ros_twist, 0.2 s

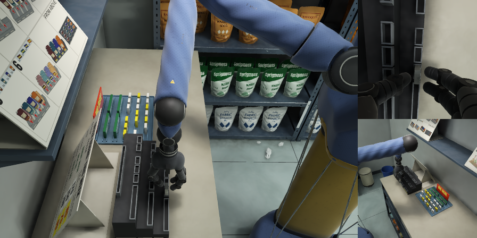R 351 -708 96, 1 -1 -100, -34 94 -1, 22, tips 0 -23 176, 15 22 178, -15 22 178. Base. Camera 947 -506 1037, -69 -20 -70, -32 95 5

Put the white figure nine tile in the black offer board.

twist: {linear: {x: -0.092, y: -0.054, z: 0.068}, angular: {x: 0.00, y: 0.00, z: 0.00}}
gripper: {position: 0.022}
thumb: {thumb_x: 0.000, thumb_y: 0.000, thumb_z: 0.000}
index: {index_x: 0.000, index_y: 0.000, index_z: 0.000}
middle: {middle_x: 0.000, middle_y: 0.000, middle_z: 0.000}
cmd_vel: {linear: {x: 0.000, y: 0.000}, angular: {z: 0.00}}
